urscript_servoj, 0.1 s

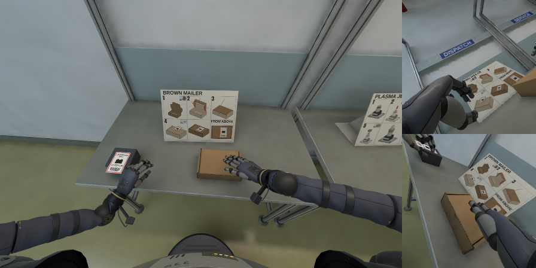R joints 33 64 -77 123 16 -34 51, 393 -167 913, 7 13 -99, 82 55 13, 30, tips 55 104 74, 27 144 96, 4 154 102, -17 145 98, -39 121 88. L joints 17 63 -81 97 -111 -59 160, 433 235 931, 76 -42 -50, -44 24 -87, 26, tips 15 -27 124, 24 -67 125, 6 -67 125, -10 -40 66, -22 -39 60. Torso joints 835. Base. Head 0 50. Camera 123 -2 1542, 64 0 -76, 0 -100 0
servoj([0.5723, 1.1212, -1.3457, 2.1479, 0.2717, -0.5901, 0.8945]) # right
rq_move(176) # right
set_thumb([0.055, 0.104, 0.074]) # right
set_index([0.027, 0.144, 0.096]) # right
set_middle([0.004, 0.154, 0.102]) # right
set_ring([-0.017, 0.145, 0.098]) # right
set_little([-0.039, 0.121, 0.088]) # right
servoj([0.2987, 1.0970, -1.4082, 1.6884, -1.9318, -1.0269, 2.7947]) # left
rq_move(187) # left
set_thumb([0.015, -0.027, 0.124]) # left
set_index([0.024, -0.067, 0.125]) # left
set_middle([0.006, -0.067, 0.125]) # left
set_ring([-0.010, -0.040, 0.066]) # left
set_little([-0.022, -0.039, 0.060]) # left
set_torso([0.835])
set_base([0.000, 0.000, 0.0000])
set_head([0.0012, 0.8734])

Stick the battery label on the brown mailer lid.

servoj([0.5760, 1.1175, -1.3471, 2.1459, 0.2765, -0.5938, 0.8913]) # right
rq_move(177) # right
set_index([0.027, 0.143, 0.097]) # right
set_ring([-0.017, 0.144, 0.098]) # right
set_little([-0.040, 0.123, 0.085]) # right
servoj([0.3000, 1.0986, -1.4085, 1.6845, -1.9339, -1.0278, 2.8021]) # left
rq_move(186) # left
set_thumb([0.015, -0.026, 0.124]) # left
set_middle([0.006, -0.068, 0.125]) # left
set_ring([-0.010, -0.041, 0.066]) # left
set_little([-0.021, -0.039, 0.060]) # left
set_base([0.018, 0.001, 0.0803])
